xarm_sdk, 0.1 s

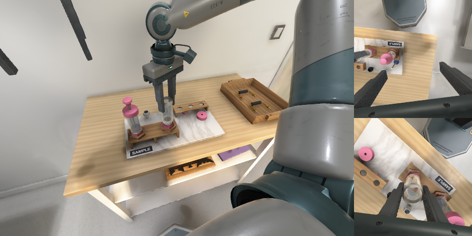R 488 -217 1063, 0 0 -100, -32 95 0, 44. L 519 33 1271, 0 0 -100, 0 100 0, 128. Base. Camera 125 -43 1392, 61 -37 -70, -52 -86 0
right.set_servo_cartesian([487.6, -217.1, 1063.3, 179.8, 0.1, -161.4])
right.set_gripper_position(291)
left.set_servo_cartesian([519.2, 32.7, 1271.3, 179.9, -0.1, -179.9])
left.set_gripper_position(850)
base.move(0.0, 0.0, 0.0)

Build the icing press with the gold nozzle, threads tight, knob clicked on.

right.set_servo_cartesian([488.5, -216.6, 1052.2, 179.8, 0.0, -164.6])
right.set_gripper_position(264)
left.set_servo_cartesian([519.3, 32.6, 1271.2, 180.0, 0.0, -179.9])
